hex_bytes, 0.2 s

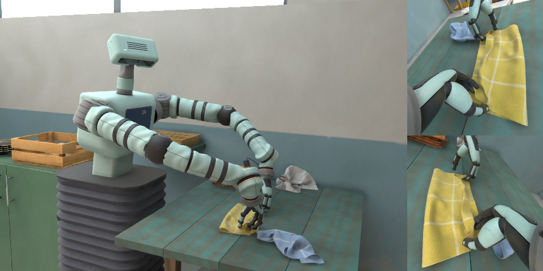R 155 501 1206, -38 91 17, 84 26 48, 31, tips 13 18 105, 18 61 105, 3 61 106. L 219 501 1400, -38 91 17, -40 -32 86, 37, tips 13 -14 105, 18 -64 106, 4 -64 105. Base. Camera 1324, 0 16 99, 100 -3 0

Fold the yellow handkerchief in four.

7EF8117FA7BE7C47F19FE8008008008008008008008008007EB7E77F382E7D57FD889800800800800800800800800800800800800
